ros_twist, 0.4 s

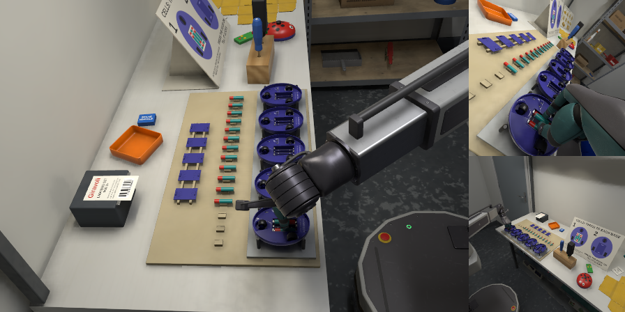R 557 246 58, 0 6 -100, -1 -100 -6, 0, tips 16 37 122, 16 58 121, 6 33 75, -8 29 67, -17 31 60. Base. Camera 546 790 778, 13 -71 -69, -99 -8 -10

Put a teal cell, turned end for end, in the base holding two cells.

twist: {linear: {x: 0.001, y: 0.001, z: -0.010}, angular: {x: 0.00, y: 0.00, z: 0.00}}
gripper: {position: 0.000}
thumb: {thumb_x: -0.003, thumb_y: -0.012, thumb_z: 0.006}
index: {index_x: -0.002, index_y: 0.008, index_z: 0.002}
middle: {middle_x: 0.000, middle_y: 0.000, middle_z: 0.000}
ring: {ring_x: 0.000, ring_y: 0.000, ring_z: 0.000}
little: {little_x: 0.000, little_y: 0.000, little_z: 0.000}
cmd_vel: {linear: {x: 0.000, y: 0.000}, angular: {z: 0.000}}
